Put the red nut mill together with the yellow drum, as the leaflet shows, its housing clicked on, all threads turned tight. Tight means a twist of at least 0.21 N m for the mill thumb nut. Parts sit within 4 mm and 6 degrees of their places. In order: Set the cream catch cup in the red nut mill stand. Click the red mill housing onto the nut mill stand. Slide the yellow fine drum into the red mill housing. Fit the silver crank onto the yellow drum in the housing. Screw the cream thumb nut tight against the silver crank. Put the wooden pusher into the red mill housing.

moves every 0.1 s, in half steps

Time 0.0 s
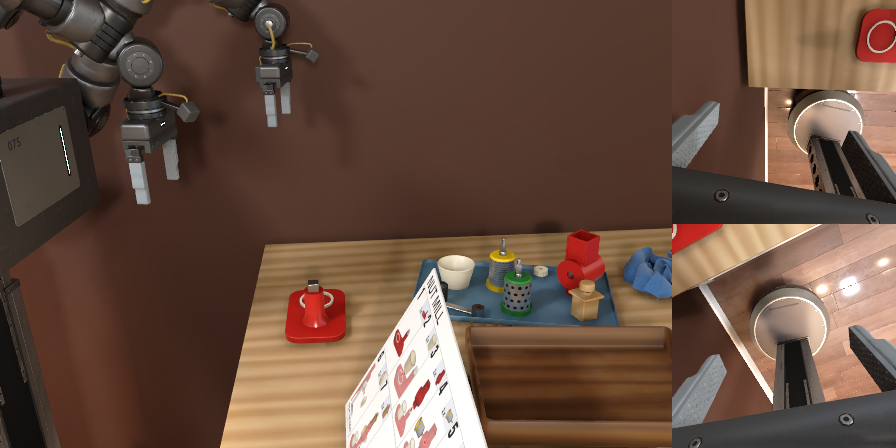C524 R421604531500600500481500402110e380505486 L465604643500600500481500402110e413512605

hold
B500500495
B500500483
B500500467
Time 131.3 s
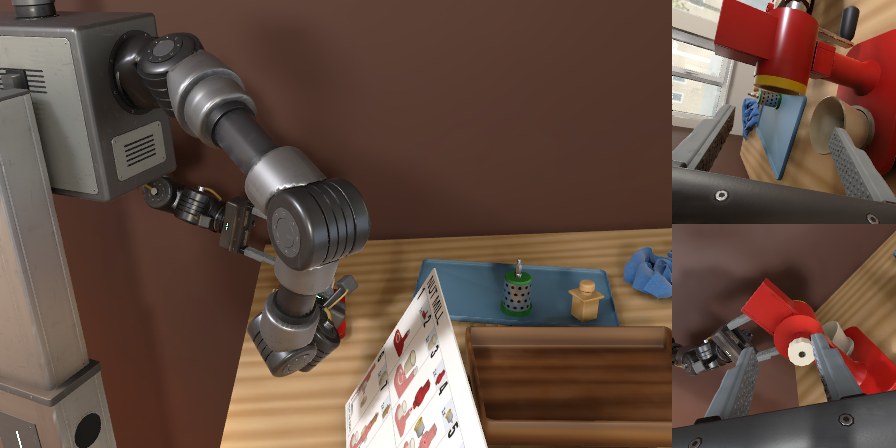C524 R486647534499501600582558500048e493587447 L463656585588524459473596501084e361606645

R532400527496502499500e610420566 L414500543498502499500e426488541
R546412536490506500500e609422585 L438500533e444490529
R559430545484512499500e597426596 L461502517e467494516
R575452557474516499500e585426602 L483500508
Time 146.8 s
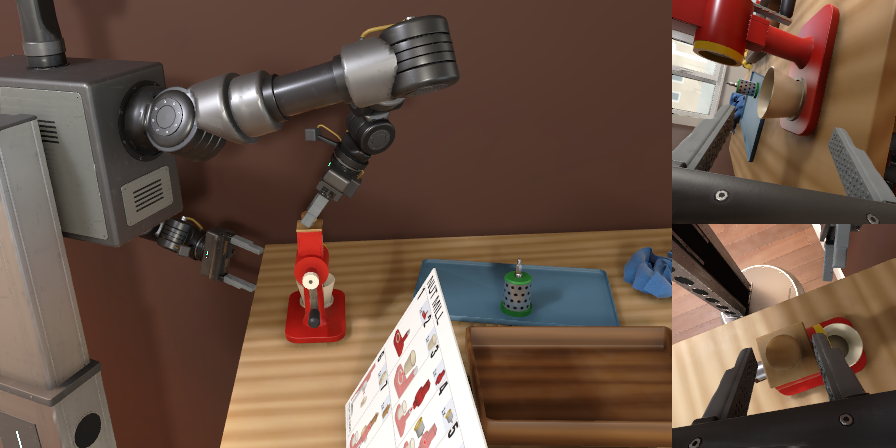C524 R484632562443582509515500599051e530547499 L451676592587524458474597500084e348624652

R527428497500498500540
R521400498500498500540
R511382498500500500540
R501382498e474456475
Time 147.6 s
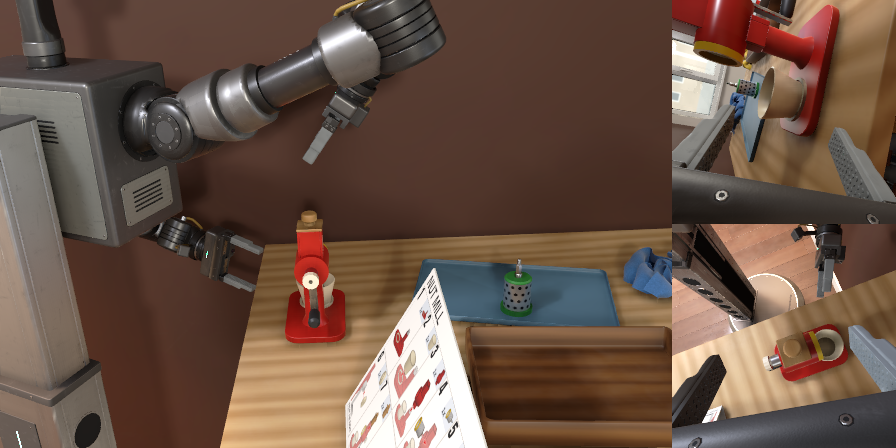C524 R487599562443582509515500599110e522535489 L451676592587524458474597500084e348624652

hold
hold
hold
hold
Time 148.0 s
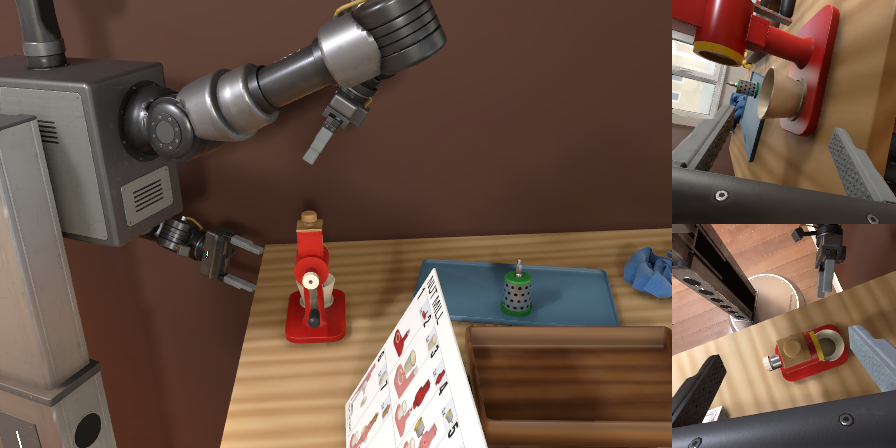C524 R487599562443582508515500599110e522535489 L451676592587524458474597500084e348624652

hold
hold
hold
hold
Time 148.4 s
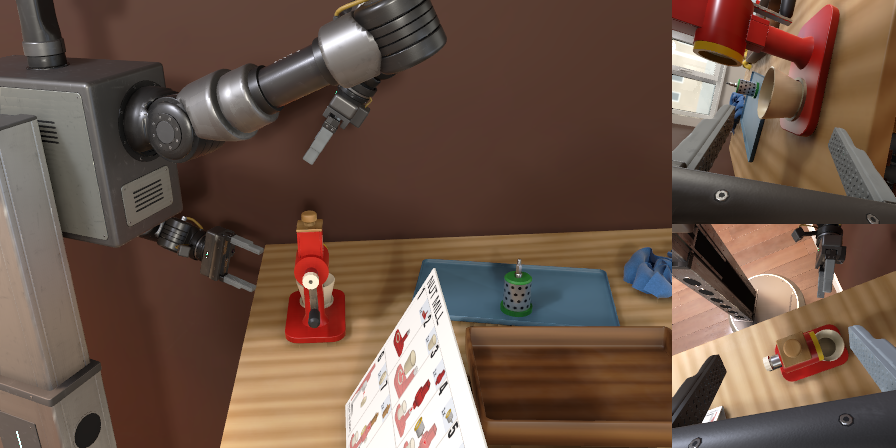C524 R487599562443582508515500599110e522535489 L451676592587524458474597500084e348624652

done
